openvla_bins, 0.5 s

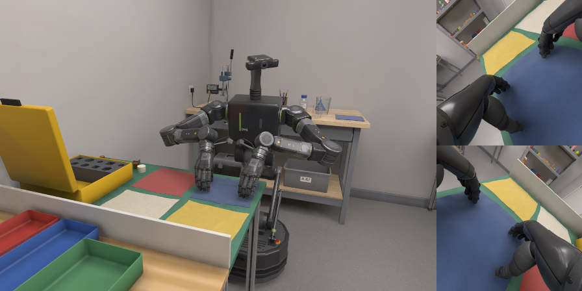R -40 168 1204, 5 96 26, -17 27 -95, 85, tips 15 -3 124, 21 97 125, 4 97 125, -13 98 122, -27 95 107. L 117 186 1154, -9 95 31, 47 -23 85, 85, tips 15 3 124, 21 -97 126, 4 -96 125, -13 -97 122, -28 -98 106. Base. Camera 1307, 2 -96 -29

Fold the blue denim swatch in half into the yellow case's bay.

128 131 129 128 128 128 220 128 130 128 128 126 128 128 126 128 128 126 128 128 127 128 128 131 129 128 128 128 222 129 126 128 128 128 128 128 129 128 128 128 128 128 128 128 128 128 128
